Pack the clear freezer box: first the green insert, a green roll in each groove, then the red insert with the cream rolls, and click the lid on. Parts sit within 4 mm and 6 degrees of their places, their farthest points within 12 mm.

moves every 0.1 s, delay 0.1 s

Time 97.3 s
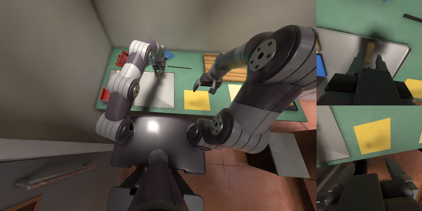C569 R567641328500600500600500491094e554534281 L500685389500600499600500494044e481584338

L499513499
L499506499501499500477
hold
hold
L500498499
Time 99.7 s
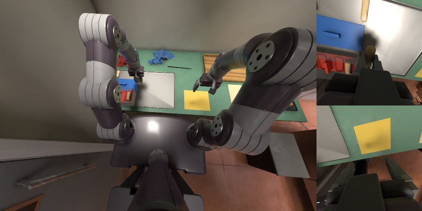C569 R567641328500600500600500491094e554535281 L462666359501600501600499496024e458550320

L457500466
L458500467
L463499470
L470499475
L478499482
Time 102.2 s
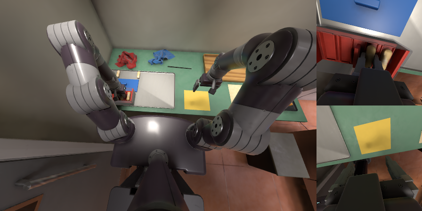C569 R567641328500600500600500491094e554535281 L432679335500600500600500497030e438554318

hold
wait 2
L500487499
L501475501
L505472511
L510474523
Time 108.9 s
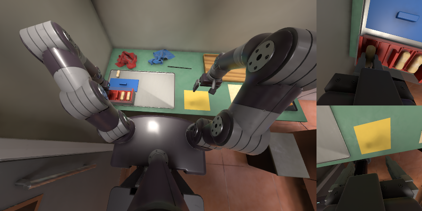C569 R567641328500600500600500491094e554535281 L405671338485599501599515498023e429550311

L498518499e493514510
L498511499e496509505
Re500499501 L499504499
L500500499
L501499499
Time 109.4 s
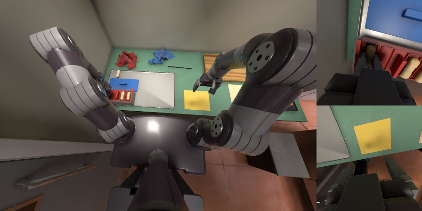C569 R567641328500600500600500491094e554535281 L403678338485599501599515498023e426557315

hold
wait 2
L500499499500500500506
hold
hold
L501499499
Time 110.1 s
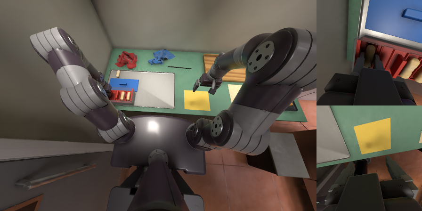C569 R567641328500600500600500491094e554535281 L404678338485599501599515498029e426557315

hold
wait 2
L503481499
L506464502
L507467517500500499500
L508478536500501497500
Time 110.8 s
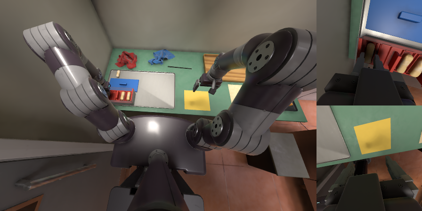C569 R567641328500600500600500491094e555535281 L405671338485599501599515498029e429551312

L508488548500501496500
L507494553500501495515
L507497555500501495500
L506500554501501496500
L506504553502501496500
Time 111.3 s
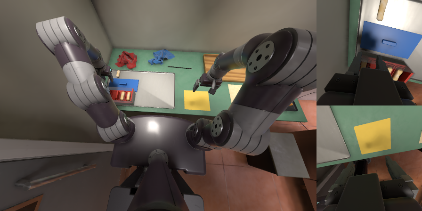C569 R567641328500600500600500491094e554535281 L409664364492600500600508496044e431554322

L506508551501501496500
L505515545501501496500
L504521539502501497500
L502524527
L501525515501500499500
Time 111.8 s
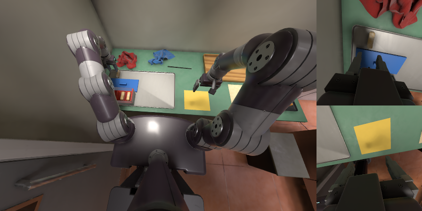C569 R567641328500600500600500491094e554535281 L412671390499600501600501495044e431574336

L501520506
L500513501
L500506500
L500501499
hold
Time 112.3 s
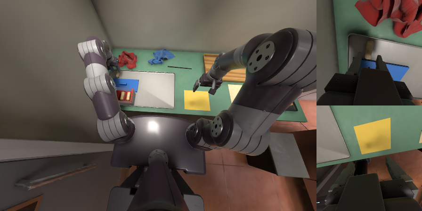C569 R567641328500600500600500491094e554535281 L412681395500600501600500494044e430584340

hold
hold
L500509500
L500519500
L500521500
L500519500
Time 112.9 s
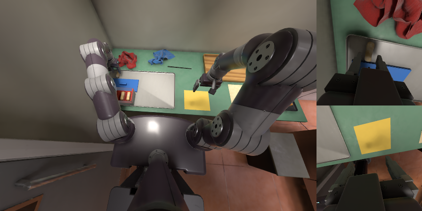C569 R567641328500600500600500491094e554535281 L412687395500600501600500495044e429589341

L500513499501500500500
L501506499501500500476
L501501499
hold
hold
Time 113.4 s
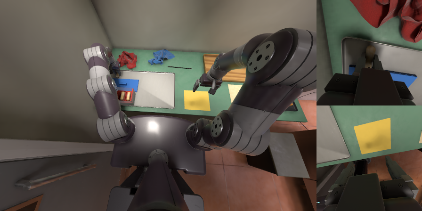C569 R567641328500600500600500491094e554535281 L412692395500600502600500495024e429592341

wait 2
L500487498
L501476495
L501465487
L502458478
L502459467
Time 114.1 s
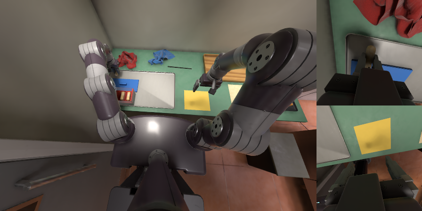C569 R567641328500600500600500491094e554535281 L412683393500600502600500495023e430583339

L502467457
L503476450499499500500
L503484447
L503490445
L503494445499499500500
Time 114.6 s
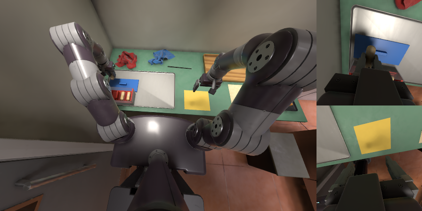C569 R567641328500600500600500491094e554535281 L413666367500600503600500495023e431555321

L503497448
L503499453
L502500460
L502500467
L502499476
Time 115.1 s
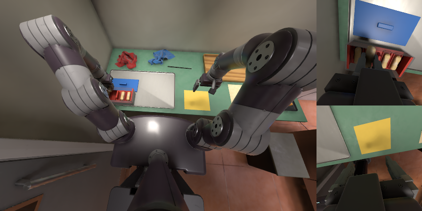C569 R567641328500600500600500491094e554535282 L414665344500600503600500496023e431548312

L501499484499499500500
L500499492
L500499497
hold
hold
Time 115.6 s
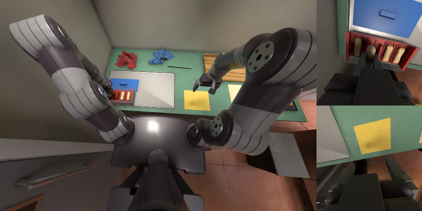C569 R567641328500600500600500491094e554535281 L415665337500600502600500497023e431546308

hold
L500510499
L501520500
L501524500500499499500
L500523500
L500518499
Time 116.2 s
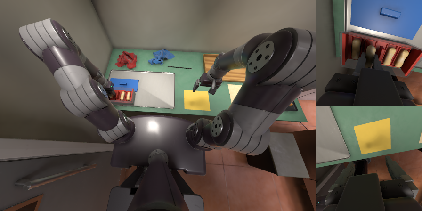C569 R567641328500600500600500491094e554535281 L415673337501600502600500497023e428551313

L500512499
L501505499
hold
hold
hold
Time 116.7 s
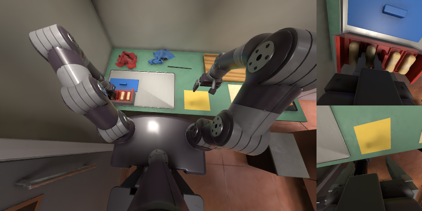C569 R567641328500600500600500491094e554535281 L415679337501600502600499498023e426556316

L500499499500500500506
hold
hold
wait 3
L500487499
L501475500
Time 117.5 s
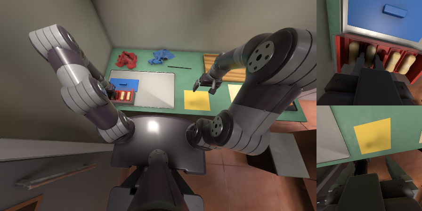C569 R567641328500600500600500491094e554535281 L415679337501600502600499498029e426555316

L505469508
L509470520500501500540
L514479534499502500540
L517491545499502500540
L518503549499502500520
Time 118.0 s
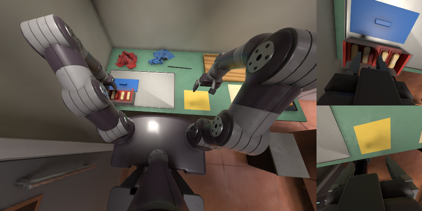C569 R567641329500600500600500491094e554535282 L418665346500600501600500497062e433548313

L518513546500502500500
L513523534
L508530522500501499500
L504526510
L502519503
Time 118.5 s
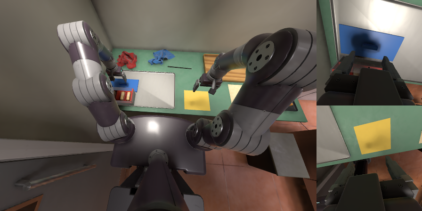C569 R567641328500600500600500491094e554535281 L426674367500600499600500494082e437560327

L501510500
hold
hold
hold
hold
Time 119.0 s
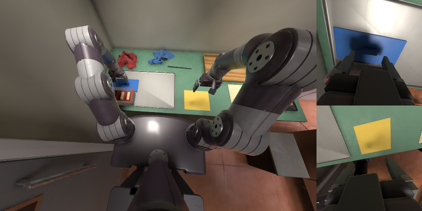C569 R567641328500600500600500491094e554535281 L426679368501600499600499493082e437564330

L500509499
L499520499
L499522498
L500518499501499501500
L500512499
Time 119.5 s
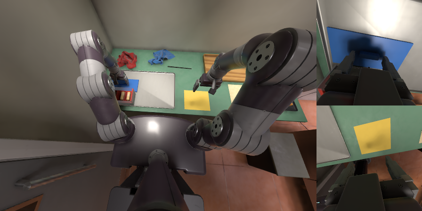C569 R567641328500600500600500491094e554535281 L426688368500600500600500494082e436571333

L500507498500500500473
hold
hold
hold
L501498500
hold
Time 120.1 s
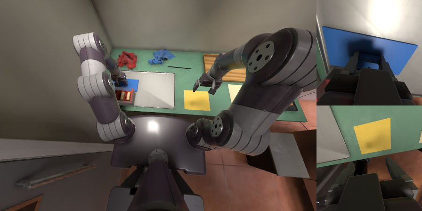C569 R567641328500600500600500491094e554535281 L426690368500600499600500494060e435572334

L500498499
hold
hold
L500487499
L501475499
L501465499
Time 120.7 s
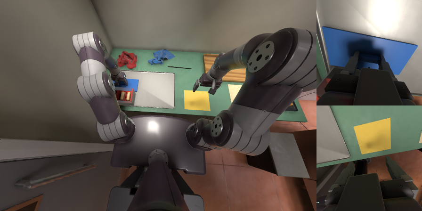C569 R567641328500600500600500491094e554535281 L426688368500600500600500494060e436571333

L500458498
L500452497
L500452492
L499464474498500501500
L498480457497500502500
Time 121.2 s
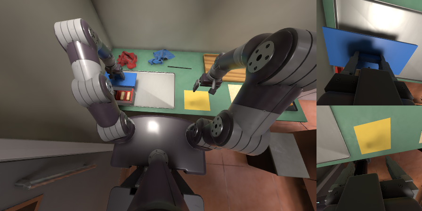C569 R567641328500600500600500491094e554535281 L426663365500600500600500494060e439551320

L497492450496500502500
L498499451496500502500
L499505466497500502500
L499509483
L500506494
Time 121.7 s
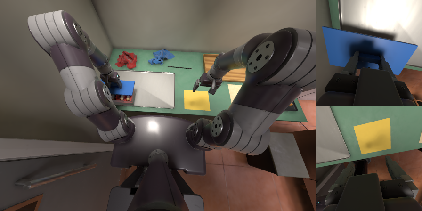C569 R567641329500600500600500491094e554535282 L425661344496600495600503494060e439545312

hold
L500499499
L500499498
hold
hold
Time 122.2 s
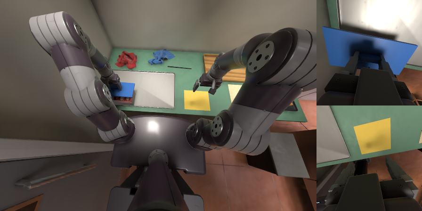C569 R567641328500600500600500491094e554535281 L425663342496600494600504494060e439546312

hold
L500500493
L499502487499499500500
L499503486
L500504487
